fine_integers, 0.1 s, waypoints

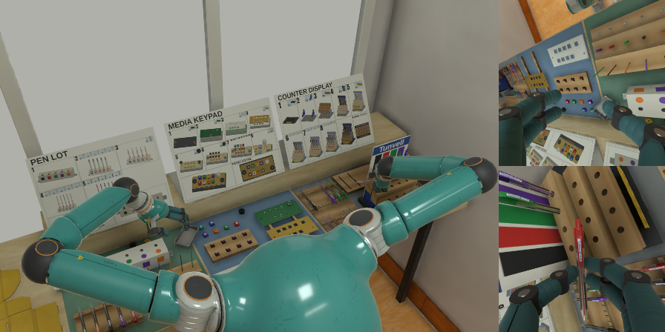R 384 -594 164, 51 -39 -77, -72 29 -63, 6, tips 0 -12 145, 12 11 146, -12 11 146. L 421 160 235, 1 -50 -86, 34 82 -47, 50, tips 0 34 145, 12 -33 147, -12 -32 146. Base. Camera -542 394 1259, 69 -35 -63, -45 -89 0
38442,-59426,16412,-14649,23295,-9384,618,0,-1245,14520,1152,1068,14611,-1151,1099,14576,42122,16009,23511,4978,29009,-7794,4961,0,3405,14516,1152,-3286,14659,-1151,-3247,14623,0,0,0

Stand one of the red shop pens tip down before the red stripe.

38692,-61786,18498,-17347,20655,-12466,0,0,-619,14293,1151,481,14351,-1152,678,14404,42181,15969,23451,4937,28980,-7778,4976,0,3276,14548,1152,-3231,14646,-1152,-3276,14628,-59,-84,1
